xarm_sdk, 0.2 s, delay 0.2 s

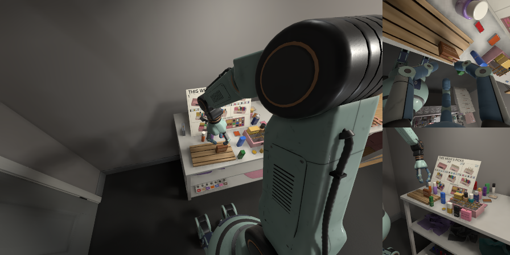R 372 -46 144, -16 -28 -95, 2 -96 28, 38, tips 0 -27 146, 23 13 147, -24 14 147. Base. Camera 49 191 693, 62 -16 -77, -25 -97 0
arm.set_servo_cartesian([371.9, -45.6, 143.5, 163.5, 9.3, -1.5])
arm.set_gripper_position(227)
arm.move_thumb(0.0, -26.8, 146.3)
arm.move_index(23.3, 13.4, 146.5)
arm.move_middle(-23.5, 13.7, 146.6)
base.move(0.0, 0.0, 0.0)

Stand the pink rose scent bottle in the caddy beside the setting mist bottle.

arm.set_servo_cartesian([371.8, -45.6, 143.3, 163.5, 9.3, -1.5])
arm.move_thumb(0.0, -26.7, 146.2)
arm.move_index(23.7, 13.6, 146.5)
arm.move_middle(-23.6, 13.9, 146.6)
base.move(-0.9, -9.8, 0.0)
